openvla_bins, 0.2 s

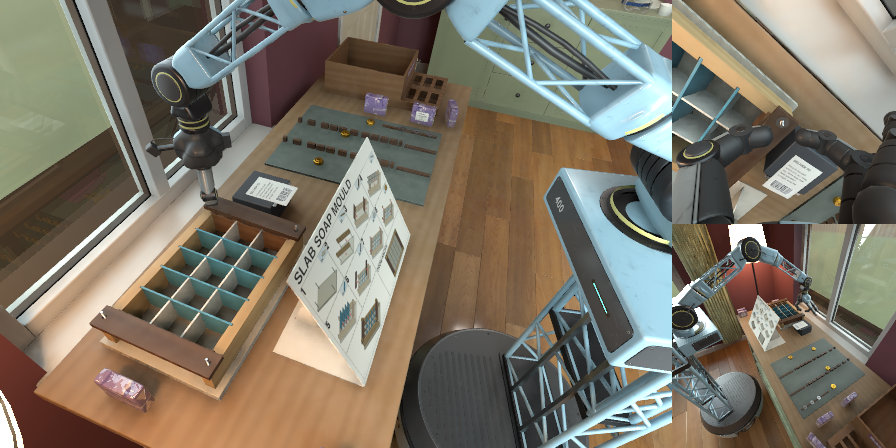R -297 -77 891, -6 69 72, -29 -70 65, 26, tips 0 -26 158, 30 124 157, 0 24 160, -30 125 157. Base. Camera 726, 6 -69 -72

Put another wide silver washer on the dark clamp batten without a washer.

143 104 118 128 124 124 43 128 128 128 128 128 128 128 128 128 128 128 128 128 128 128
